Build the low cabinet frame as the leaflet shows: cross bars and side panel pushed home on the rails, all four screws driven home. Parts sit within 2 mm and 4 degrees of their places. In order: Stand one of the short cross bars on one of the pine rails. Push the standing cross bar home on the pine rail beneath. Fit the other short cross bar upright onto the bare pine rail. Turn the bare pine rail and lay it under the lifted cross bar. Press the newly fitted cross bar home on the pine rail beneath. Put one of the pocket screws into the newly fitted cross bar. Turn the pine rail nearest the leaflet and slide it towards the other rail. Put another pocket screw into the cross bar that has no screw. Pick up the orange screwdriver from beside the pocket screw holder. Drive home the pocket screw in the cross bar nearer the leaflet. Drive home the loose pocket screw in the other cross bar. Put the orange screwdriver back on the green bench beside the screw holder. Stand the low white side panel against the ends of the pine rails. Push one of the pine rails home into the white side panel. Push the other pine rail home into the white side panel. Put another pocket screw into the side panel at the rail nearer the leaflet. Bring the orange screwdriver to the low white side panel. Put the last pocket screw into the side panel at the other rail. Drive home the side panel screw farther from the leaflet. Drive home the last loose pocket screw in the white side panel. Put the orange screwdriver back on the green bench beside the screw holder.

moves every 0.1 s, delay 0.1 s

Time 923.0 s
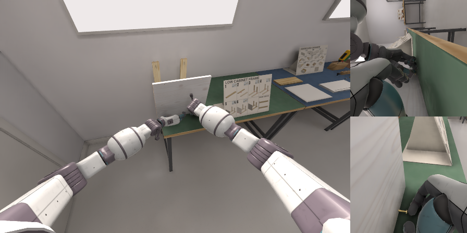C546 R540681433469584544595525519005t524540634i527577635m508554593e590615307 L498673418508546589402521499119t521514652i533370654m509370655e393629288 E502546

R499503504
R499503505i500500501
R498503505
R499503504
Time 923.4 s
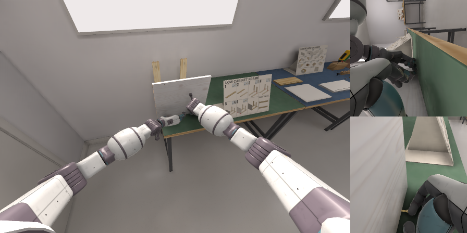C546 R539682435470584544595524519005t524540634i527576635m509554593e588615308 L498673418508546589402521499119t521514652i533370654m509370655e393629288 E502546

Ri499501501
Ri499502501
R499503501
hold
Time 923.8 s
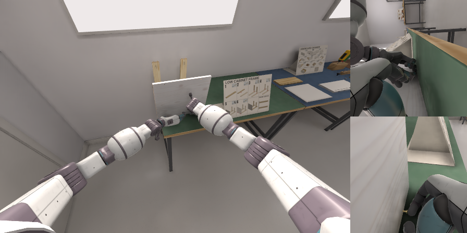C546 R539682436470584544595524519004t524540634i527575635m509554593e587615309 L498673418508546589402521499119t521514652i533370654m509370655e393629288 E502546

hold
R500500499i499502501
R501497497i499503501
R503489492
R504478488e519496495
